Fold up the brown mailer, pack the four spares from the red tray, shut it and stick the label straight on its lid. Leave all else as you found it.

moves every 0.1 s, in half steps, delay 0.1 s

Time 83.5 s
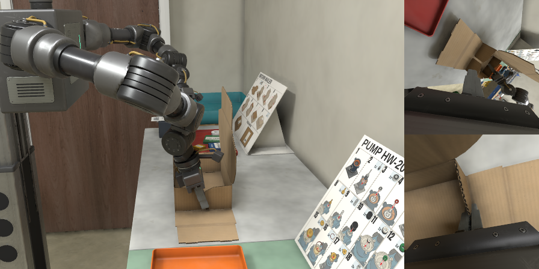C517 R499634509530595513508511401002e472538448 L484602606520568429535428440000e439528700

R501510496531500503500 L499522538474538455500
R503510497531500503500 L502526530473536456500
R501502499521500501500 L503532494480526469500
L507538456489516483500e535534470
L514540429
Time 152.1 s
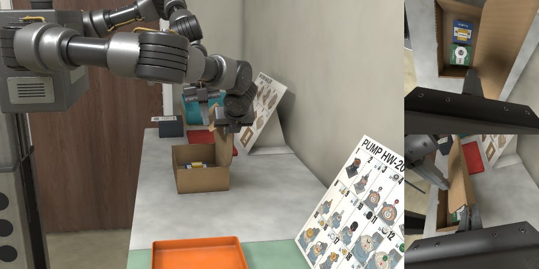C517 R516592549489567574599501514003e478525456 L499588565514599502599486503000e470492616

R499502501500500500511 L455456551507566507500
R501502501 L465464553507566507500e479452550
R501500499500500500509 L475470551506566506514e479458550
L481480551503568503508e481470554
R500484486500500500516 L486488551501568499512
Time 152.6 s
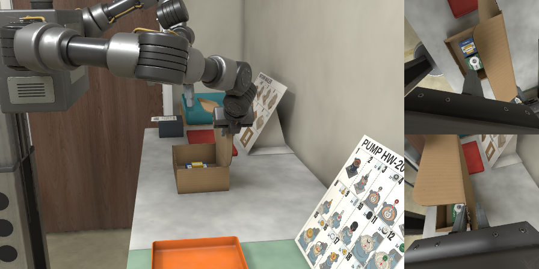C517 R516592549489567574599501513020e478525456 L487576577510599500584491447000e465478630

R505462460 L492494551500566497500
R509450442493500499510 L496496550500566497513
R507454439480500494500 L496496550500566497500
R502466446466500492500 L496496550500566497506
R498476453453500490500 L495496551497566497500e478494560
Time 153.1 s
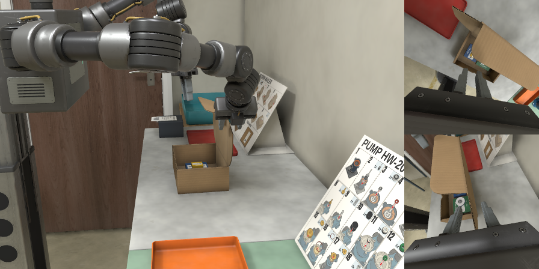C517 R518584538491571570599500513044e475517450 L485574591510599494537490408019e460475647

R498484459446500489500 L495498554497568497507e475494560
R500488460445500488500 L496496552499568496500
R501492467456500490500 L496496550499568496506
R500494483477500495500 L498496548499566496500
L500498545499566496505
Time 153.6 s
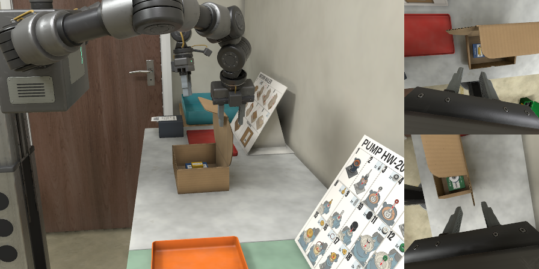C517 R517579528499594534599496513044e477499459 L484573604508599487477489403038e454474662

R500502497 L506500542500566494500
L517504539497566492500e489524543
L533510535496566487500
L548516528494566483500e502536527
L560518519493564482500e507542521
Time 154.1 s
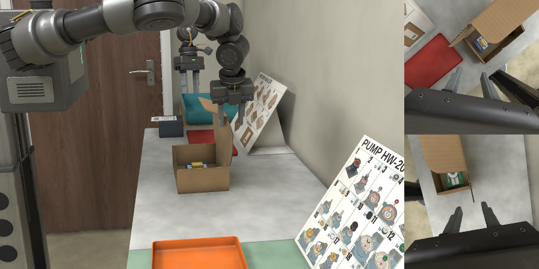C517 R517579526500595531599496513044e477497460 L487573614504598481429490430043e450478674

L565520517493564479503
L569520515493564479500
L554516514494550483500e513530504
L527508507496524490500
hold
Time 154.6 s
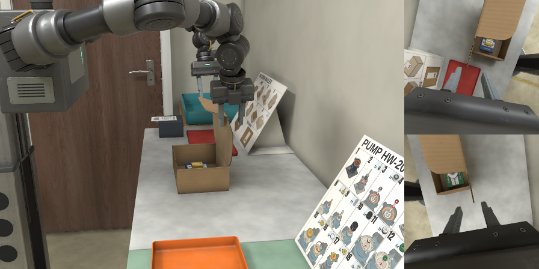C517 R517579527500595531599496513044e477497460 L503578619507596471402502481046e453488677

hold
hold
hold
hold
hold
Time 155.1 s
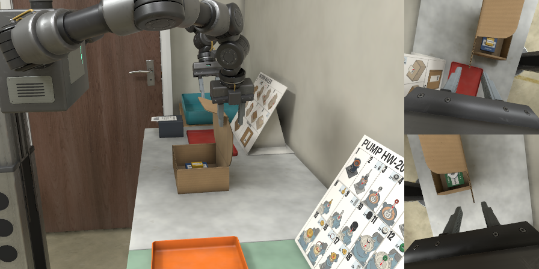C517 R517579527500595531599496513044e477497460 L505579620508595470401504487046e453489677

hold
R504526510500496503493 L508528491500500503491
R510554518499494507486 L514554483500502506484
R510566521 L514566480500502506500
R504556518 L511556483
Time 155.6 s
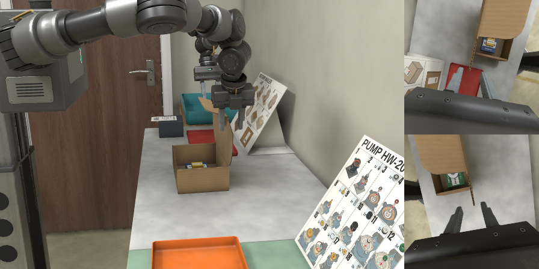C517 R517583528498595531599498515042e479501464 L505583619507595470401503487039e456493675

R497532511 L501532490
L497506497
hold
R499498499500500500470 L497500500500500500470
hold
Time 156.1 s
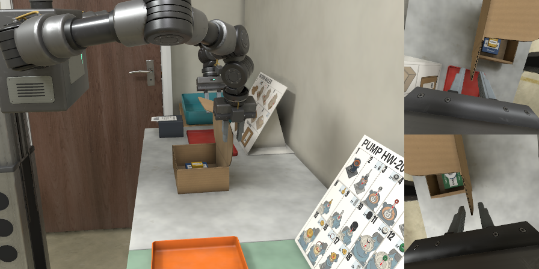C517 R518592531496595531599499516030e481505466 L507592616505595470401501488030e459497672

L503502500
hold
hold
hold
hold
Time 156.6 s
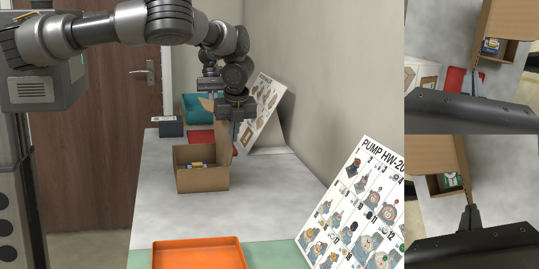C517 R519592531496595530599500516002e481505466 L507592616505595470401501488002e460498672

hold
R499500501501508499500 L497498500500484500500
R496500501500516497500 L496498499500468497500
R496500501500520497500 L494500497499462496500
R494500500501520499500 L494500494499462496500
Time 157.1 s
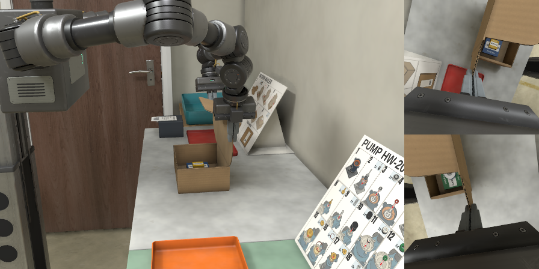C517 R518592531498595531599499510002e481506465 L507592616509595470403502477002e459498674

R496500501501520499500 L497500492499462496500
R496500501501520499500 L499500493499462496500e497498503
R496500501500520500500 L497500492499462496500
R496500501500520500500 L499500490499462496500
R494500503500520500500e497496494 L500502489499462493500
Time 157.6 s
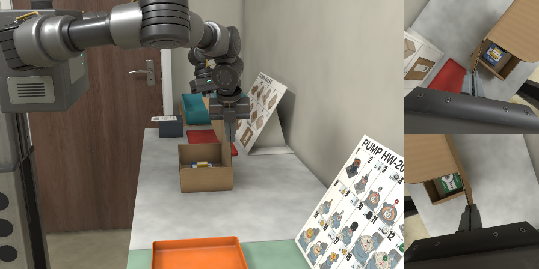C517 R517592531506595531600497492002e480507461 L506593614521595475417504445002e458499676

R494500503501520501500 L501504487499462490500
R496500504501522501500 L501504487498462487500
R496500504501522501500 L504506487498462487500
R496500504501520501500 L507506484497462486500
R496500504501520504500 L507508484497462486500
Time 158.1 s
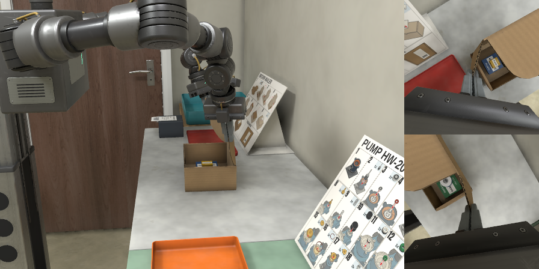C517 R517592532515594530596494473002e479507460 L506593611534593483441506419002e460500673

R493502504503520506500 L510510484498462484500
R494502506503522506500 L510510484498464484500e524504456
R494502509504528504500 L511514486498464482500e526508447
R497502511504534501500 L514516486497464480500e526512445
R496504516507538499500 L513520487498466479500
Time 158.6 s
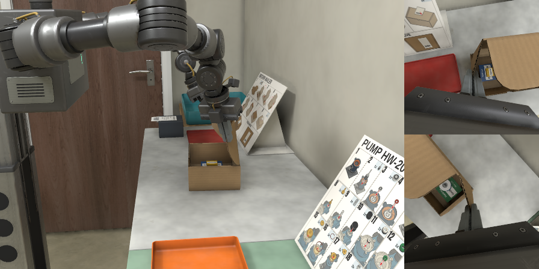C517 R516593533523593527588492454002e479508460 L507594606546588492473506404002e465501664

R499504518508538497500 L514524489500468480500
R500506517510538499500 L515526490498468482500
R502506518511538497500 L518528490497468483500
R503506520511536497500 L518530490496468482500
R504506521513536496500 L517532491496472482500
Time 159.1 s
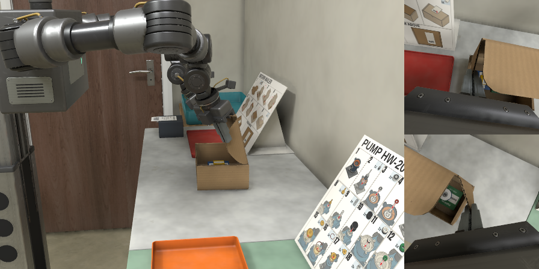C517 R516594537540590520566488425003e482511466 L510597602562579503504501400002e470505650

R504506521516536496500 L510538496501482479500
R503506520516534493500e507508527 L504544501507492473500
R504506521517532491500e507508532 L500550503510496470500e516556404
R506510528518532490500e507514535 L500558503510496473500e510562387
R510514535523532489500e507520538 L500560503507498487500e505552418
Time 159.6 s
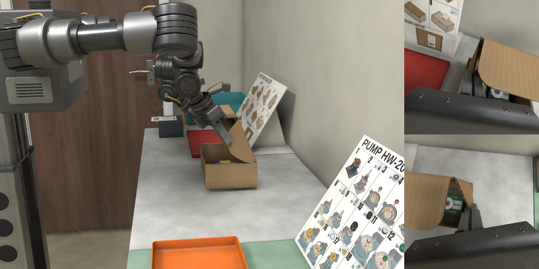C517 R516597540554584511537488408004e485513477 L512600600580560510517493402003e474513632

R510502499494488506500e497494483 L510508504499500501500e500500500
hold
R506496494
L496502504
hold
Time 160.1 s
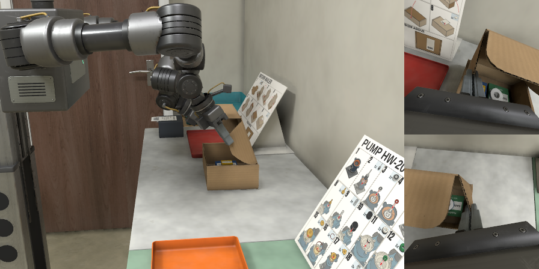C517 R518597541554584511538488408002e485513478 L514601601584554511517493402002e475516625

R500498494 L499502501
hold
L501504504500498500514
L499502504500498500513
hold
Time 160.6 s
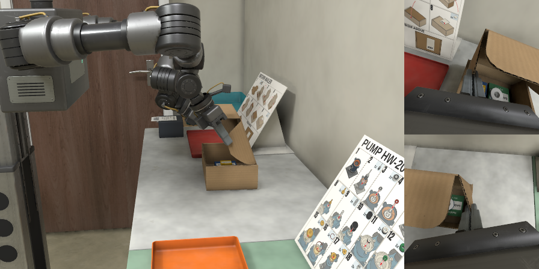C517 R517597540553584511537488408002e485513478 L513601600583554511517493402002e475516625

L500502503
L501502501499500504500
R501500501 L499496501497502517500
L497490500499502527500
L497488497499504533500
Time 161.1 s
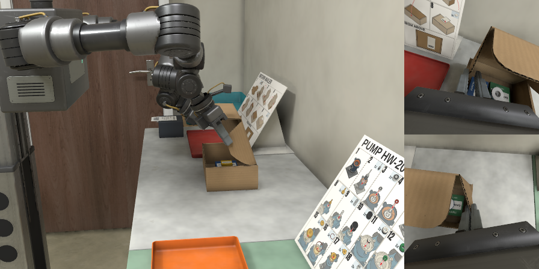C517 R517597540553584511537489408002e485513477 L513601601580559511518494402015e475514630

L497490494497504534500
L500490494496504533500
L500490494497504525500
L499494499499504516500
hold
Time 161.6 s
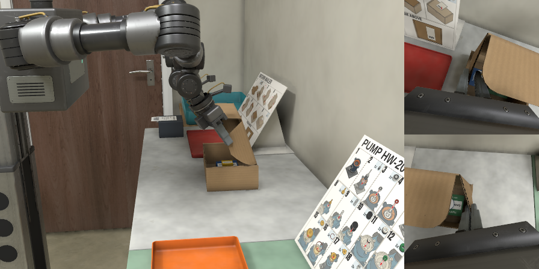C517 R517597540553584510537489408002e485513477 L513599600561578508516497401015e472505642

L500498500
L500498500500500500485
hold
L500500500
hold
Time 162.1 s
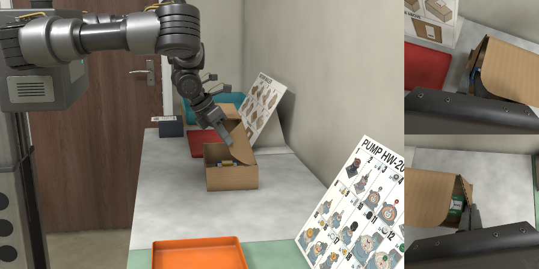C517 R517597540553584511537489408002e485513477 L513598600559580507515497401004e472504643

hold
hold
R499502507504512496500 L501502501501498496500
R499504513508524494500 L501504501
R499504516510528493500 L503504503503500494500
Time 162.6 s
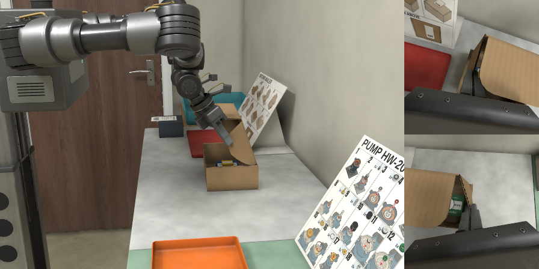C517 R517598540554584510534489407002e485513478 L513599599560580506515497401002e472505644

R500504517510528493500e505496547 L504504504503502494500
R500506514510528493500e505484558 L503506503501502493500
R502506516510528493500e502478561 L501506501501500493500
R502504516510528493500e500480562 L501506501501500493500
R502506513510526493500e499488555 L503506500503500491500
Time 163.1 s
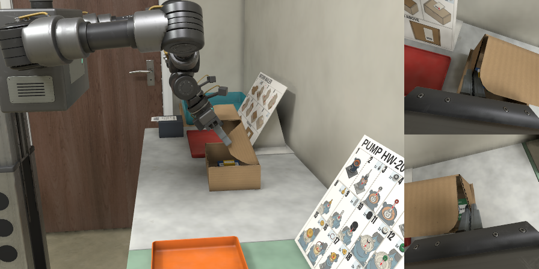C517 R517599544559581504511497401002e487511491 L514600600564577506514496401002e472507643

R501510507507516484500 L501512501503500486500
R496518501503506477500e499514555 L499520501504500479500
R496524499500502475500e496514566 L497524503504502476500
R496524499498500473500e492520571 L497524503504500476500
R497524497498500473500e491532575 L497524503504500476500
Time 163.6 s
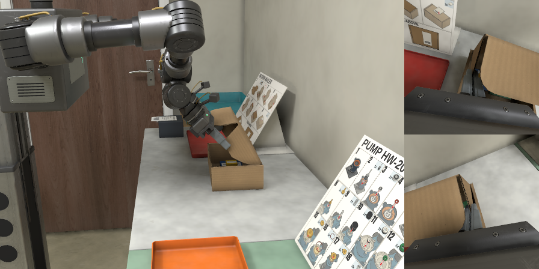C517 R517603546571570501497504400002e487512505 L514604600575566506511496401002e474513639

R499522499500500477500e488526578 L499522501503498477500
R500514500500502486500 L500514500501498487500
hold
hold
hold
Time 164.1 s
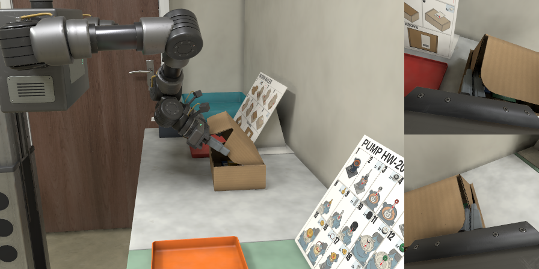C517 R517607546581558501498504400002e485517519 L513608600585553506510495401002e475523631

hold
R500500497499500499514
R500500497499500499508
hold
R500500500
R500500503500502500508
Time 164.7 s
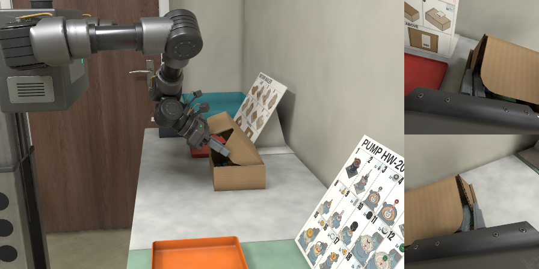C517 R517607546581558501499504400010e485517519 L513608600584554507511496401002e475523631

hold
hold
hold
hold
hold
